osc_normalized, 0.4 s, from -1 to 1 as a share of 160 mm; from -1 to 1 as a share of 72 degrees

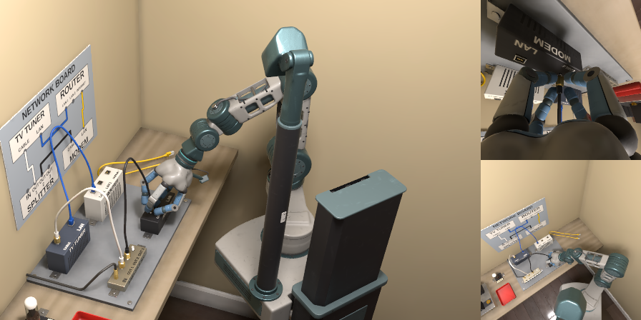R 316 298 93, 11 56 -82, -60 70 40, 25, tips 0 -22 157, 22 0 157, 0 22 157, -21 0 156. Base. Camera -910 912 1312, 64 -47 -61, -55 -83 7

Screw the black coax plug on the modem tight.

[0.016, 0.011, 0.009, 0.007, 0.002, 0.637, 0.67, 0.000, -0.006, 0.001, 0.000, 0.000, 0.000, 0.000, 0.000, 0.000, 0.000, 0.000, 0.000, 0.000, 0.000, 0.000]
